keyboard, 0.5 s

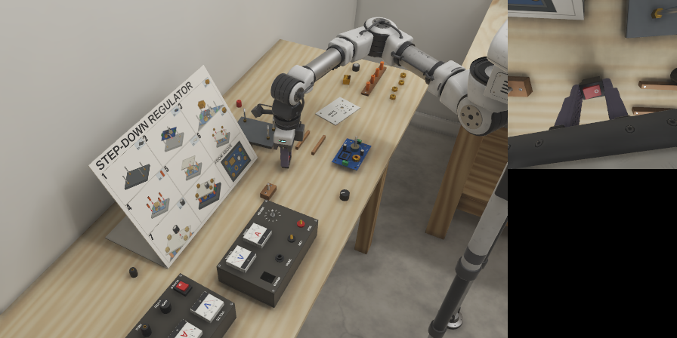R 56 901 972, 0 100 -1, 24 1 97, 31. Base. Camera 930, -3 70 72, 100 4 0

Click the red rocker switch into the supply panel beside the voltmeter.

> a1 r71 s8 e2 x31
